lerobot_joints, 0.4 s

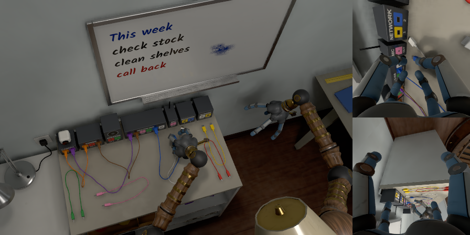R joints 60 57 -68 78 81 -91 -115, 744 -405 94, 9 49 -86, -59 73 36, 195, tips 0 -110 179, 109 0 179, 0 109 179, -109 0 179. L joints 28 31 -70 103 -9 -84 98, 789 56 65, 74 11 -67, -37 -76 -53, 38, tips 0 29 179, 29 0 179, 0 -29 179, -29 0 179. Torso joints 297. Base. Camera 67 357 1755, 44 -17 -88, -29 -96 4
{"right_j1.pos": 60.5, "right_j2.pos": 57.3, "right_j3.pos": -67.7, "right_j4.pos": 77.6, "right_j5.pos": 81.2, "right_j6.pos": -91.3, "right_j7.pos": -115.0, "right_grip.pos": 100, "right_thumb_x.pos": 0.0, "right_thumb_y.pos": -109.6, "right_thumb_z.pos": 178.9, "right_index_x.pos": 109.4, "right_index_y.pos": 0.0, "right_index_z.pos": 179.0, "right_middle_x.pos": 0.0, "right_middle_y.pos": 109.4, "right_middle_z.pos": 179.0, "right_ring_x.pos": -109.4, "right_ring_y.pos": 0.0, "right_ring_z.pos": 179.0, "left_j1.pos": 28.4, "left_j2.pos": 30.7, "left_j3.pos": -69.8, "left_j4.pos": 103.2, "left_j5.pos": -9.2, "left_j6.pos": -83.7, "left_j7.pos": 98.3, "left_grip.pos": 19, "left_thumb_x.pos": 0.0, "left_thumb_y.pos": 28.6, "left_thumb_z.pos": 179.4, "left_index_x.pos": 29.0, "left_index_y.pos": 0.2, "left_index_z.pos": 178.6, "left_middle_x.pos": 0.0, "left_middle_y.pos": -28.5, "left_middle_z.pos": 178.8, "left_ring_x.pos": -28.8, "left_ring_y.pos": -0.1, "left_ring_z.pos": 179.1, "t1.pos": 297.2, "forward.pos": 0.0, "left.pos": 0.0, "turn_left.pos": 0.0}

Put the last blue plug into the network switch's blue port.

{"right_j1.pos": 60.5, "right_j2.pos": 57.3, "right_j3.pos": -67.7, "right_j4.pos": 77.6, "right_j5.pos": 81.2, "right_j6.pos": -91.4, "right_j7.pos": -115.0, "right_grip.pos": 100, "right_thumb_x.pos": 0.0, "right_thumb_y.pos": -109.6, "right_thumb_z.pos": 178.9, "right_index_x.pos": 109.4, "right_index_y.pos": 0.0, "right_index_z.pos": 179.0, "right_middle_x.pos": 0.0, "right_middle_y.pos": 109.4, "right_middle_z.pos": 179.0, "right_ring_x.pos": -109.4, "right_ring_y.pos": 0.0, "right_ring_z.pos": 179.0, "left_j1.pos": 27.8, "left_j2.pos": 31.9, "left_j3.pos": -69.2, "left_j4.pos": 97.1, "left_j5.pos": -8.1, "left_j6.pos": -78.0, "left_j7.pos": 99.3, "left_grip.pos": 19, "left_thumb_x.pos": 0.0, "left_thumb_y.pos": 28.5, "left_thumb_z.pos": 179.3, "left_index_x.pos": 28.9, "left_index_y.pos": 0.2, "left_index_z.pos": 179.4, "left_middle_x.pos": 0.0, "left_middle_y.pos": -28.4, "left_middle_z.pos": 179.2, "left_ring_x.pos": -28.8, "left_ring_y.pos": -0.1, "left_ring_z.pos": 179.5, "t1.pos": 297.1, "forward.pos": 0.0, "left.pos": 0.0, "turn_left.pos": 0.0}
